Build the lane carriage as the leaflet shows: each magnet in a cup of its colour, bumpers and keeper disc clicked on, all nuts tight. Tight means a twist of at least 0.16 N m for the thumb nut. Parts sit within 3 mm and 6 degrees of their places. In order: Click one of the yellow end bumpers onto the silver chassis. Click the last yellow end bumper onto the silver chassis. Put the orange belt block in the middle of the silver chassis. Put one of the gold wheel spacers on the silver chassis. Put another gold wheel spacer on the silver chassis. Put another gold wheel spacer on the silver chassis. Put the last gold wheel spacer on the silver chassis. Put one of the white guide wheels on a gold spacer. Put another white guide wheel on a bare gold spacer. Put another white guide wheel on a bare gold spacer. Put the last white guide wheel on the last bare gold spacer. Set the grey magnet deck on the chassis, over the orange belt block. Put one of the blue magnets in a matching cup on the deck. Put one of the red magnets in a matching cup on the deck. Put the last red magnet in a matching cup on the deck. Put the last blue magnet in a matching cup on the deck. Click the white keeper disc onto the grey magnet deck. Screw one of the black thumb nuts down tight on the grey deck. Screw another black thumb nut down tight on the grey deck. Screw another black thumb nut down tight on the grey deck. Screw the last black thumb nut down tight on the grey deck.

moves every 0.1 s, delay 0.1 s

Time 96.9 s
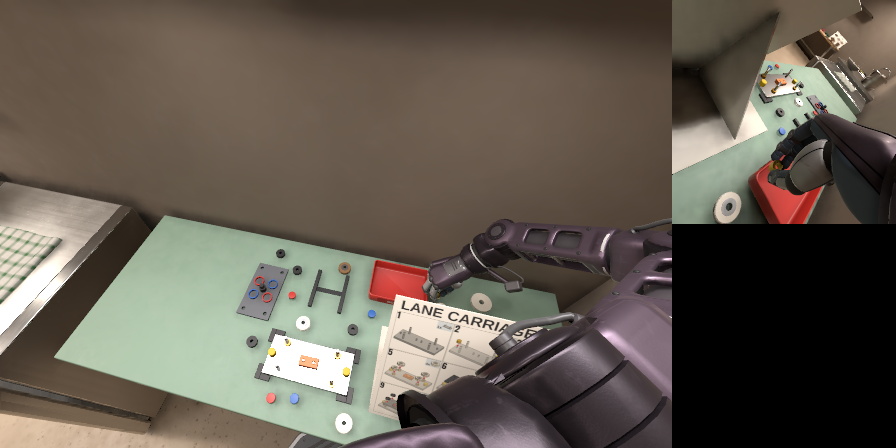C553 R552665327500600500401500484009t512527605i520548605m505549605r491535550l482534545e596577289

R443500524500506501500e479525516
R444499524501506501500
R445499524501506500500
R446499523500506500500
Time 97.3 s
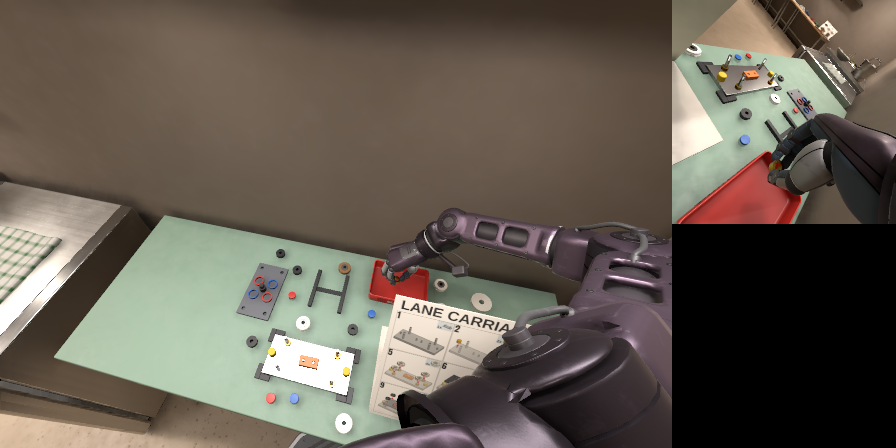C553 R529664337500600500400500493009t512527605i520548605m505549605r491534550l482534545e587587296

R454499519500505500500
R464499515501504500500
R480500508
hold
